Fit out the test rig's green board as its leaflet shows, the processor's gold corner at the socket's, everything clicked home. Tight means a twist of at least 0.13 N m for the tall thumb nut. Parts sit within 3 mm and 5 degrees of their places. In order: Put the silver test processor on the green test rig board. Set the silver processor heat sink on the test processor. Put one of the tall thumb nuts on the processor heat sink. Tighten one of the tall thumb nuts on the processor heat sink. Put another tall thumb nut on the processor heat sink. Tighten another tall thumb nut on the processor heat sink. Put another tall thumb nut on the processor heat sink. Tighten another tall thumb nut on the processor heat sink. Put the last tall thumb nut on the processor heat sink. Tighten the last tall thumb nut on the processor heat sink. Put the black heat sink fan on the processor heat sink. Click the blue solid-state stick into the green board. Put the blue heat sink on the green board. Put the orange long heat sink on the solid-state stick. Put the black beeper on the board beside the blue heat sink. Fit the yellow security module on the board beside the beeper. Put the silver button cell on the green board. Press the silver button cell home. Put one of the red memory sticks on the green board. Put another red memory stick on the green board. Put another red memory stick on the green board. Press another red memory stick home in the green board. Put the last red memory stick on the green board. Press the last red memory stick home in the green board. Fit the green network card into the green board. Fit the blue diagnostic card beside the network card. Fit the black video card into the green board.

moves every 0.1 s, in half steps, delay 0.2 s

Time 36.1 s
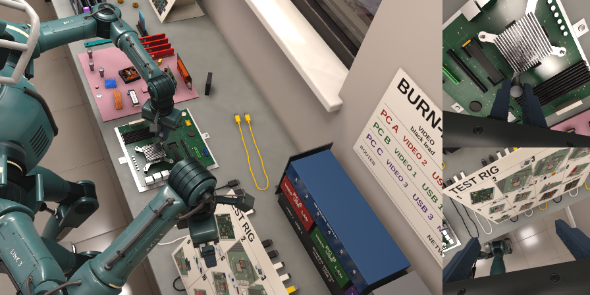C553 R519704346517599504523500403110e459688304 L487776463500600500413500549017e441717522

L500500503500624500500
L500500503501624502500e503492498
L500500503500624500500
L500500503500622500500
L500500503503614500500e503490498
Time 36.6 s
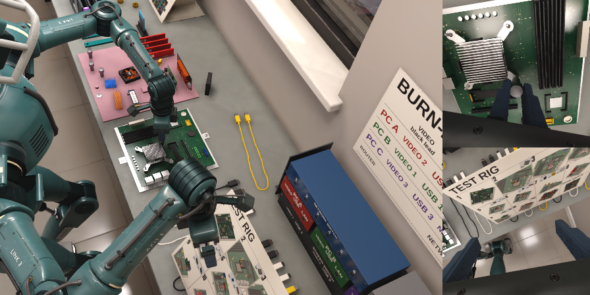C553 R519704346516599504523500403110e459688303 L487776462500600499504501600017e441715522

L500500503501574502500
L500500503500530500500
hold
hold
L500500500500500500500
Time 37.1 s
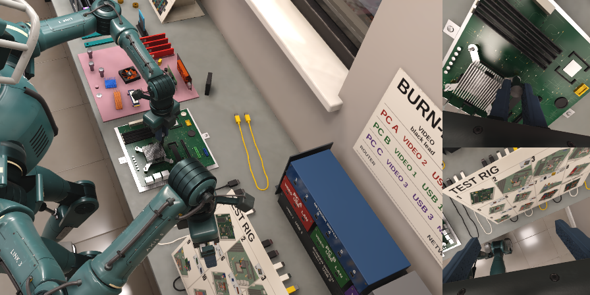C553 R519704346516599504523500403110e459688304 L487776462500600499565500576017e441713522

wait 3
L498500501500448500510
L500500503502398499508
L500500503500376500500e500502500
L502500499500376500500
L502500499500376500500
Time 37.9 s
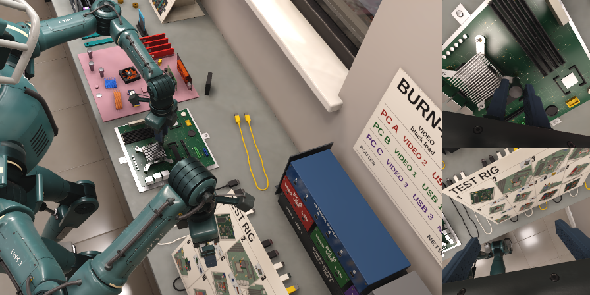C553 R519704346516599504523500403110e460688304 L487776463501600500536500593025e441714522

L499500498500376500500
L500500500500376500500e498502501
L500500500500374500500
L500500500502374499500
L500502500502376499500
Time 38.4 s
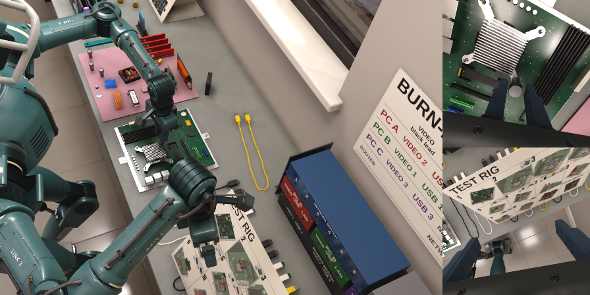C553 R519704346517599504523500403110e460688304 L487776463500600500432500573025e441715522

L500500500500376500500e500504500
L500500500500374500500
L500498500500374500500
L500500500500376500500
L500500500500376500500e499508498
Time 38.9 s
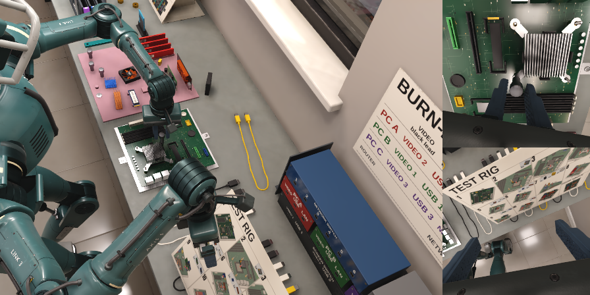C553 R519704346516599504523500403110e460689304 L487776463500600501404500470025e441717522

L500502500500374500500
L500500500502374499500
L500502500502376499500e498508501
L500500500499376498500
L500498500499376498500
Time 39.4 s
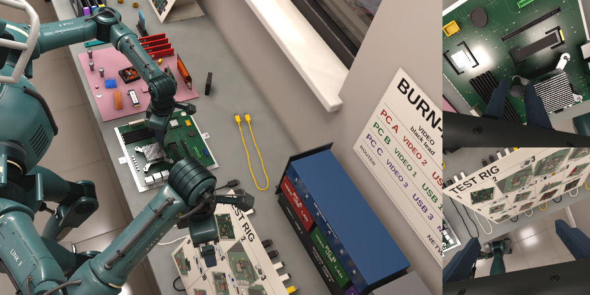C553 R519704346516599504523500403110e459688303 L487776463499600500485500401025e441720521

L500500500500374500500e499508498
L500500497500374500500
L500500500500376500500
L500500500500392500475
L500500500500474500500e502498499
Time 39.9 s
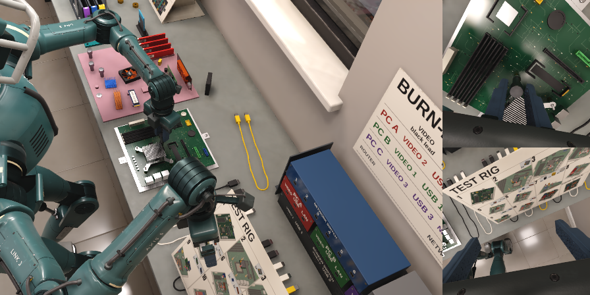C553 R519704346517599504523500403110e460688304 L487776463500600500583500444025e440722521

L500502500500566500500
L500502500500616500500
L498502501500624500500
L498502501500624500500e503486500
L498502501501626502500
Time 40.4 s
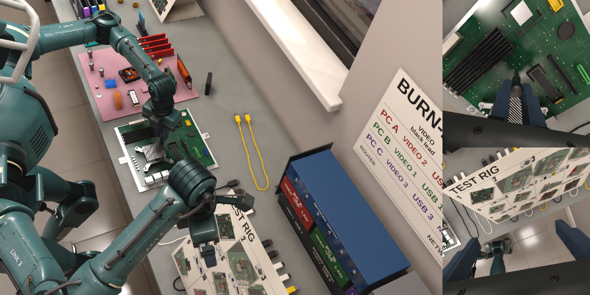C553 R519704346517599504523500403110e459688304 L488776463500600500582500443015e440722521

L498502501501626502500
L498502501501626502500
L498502501501624502500
L498502501501624502500e503486500
L498502501501626502500
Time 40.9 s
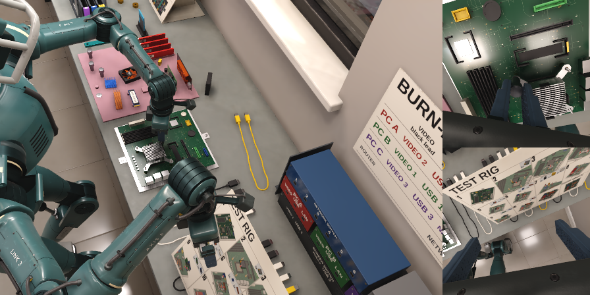C553 R519704346516599504523500403110e459688303 L488776463500600500484500401017e441720521

L498502501501626502500
L500502503501624502500
L500502503501624502500e503490498
L500502503501626502500
L500502503501626502500
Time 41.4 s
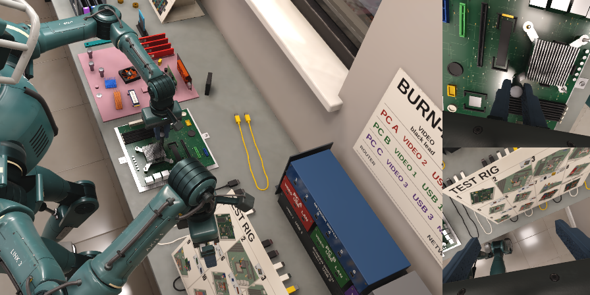C553 R519704346516599504523500403110e459688304 L487776462500600500404500471017e441718522

L500502503501624502500
L500502503503624500500e501486502
L500502503503626500500
L500502503503626500500
L500502503501624502500
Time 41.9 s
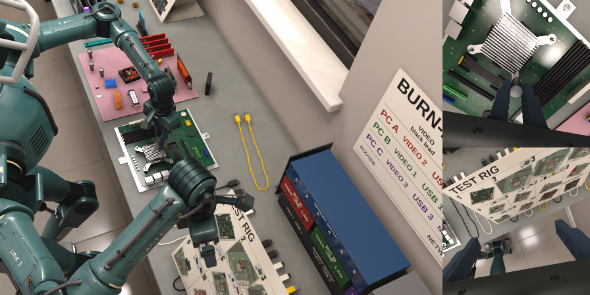C553 R519704346516599504523500403110e459688303 L487776462501600499432501573017e441715522

L501502502501624502500
L501502502501626502500e503490498
L501502502500618500500
L501502502500576500500
hold
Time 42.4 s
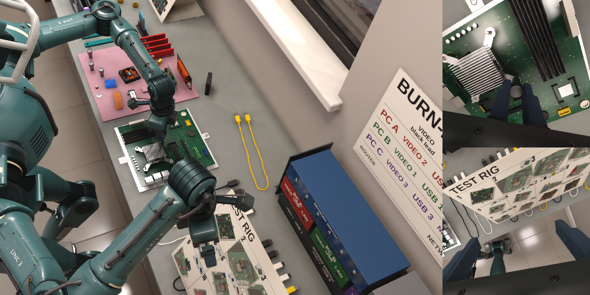C553 R519704346517599504523500403110e460688304 L487776463500600499537501593017e441714522

hold
hold
L501502502502450499510
L501502502502400499508
L500500500500376500500e500500500
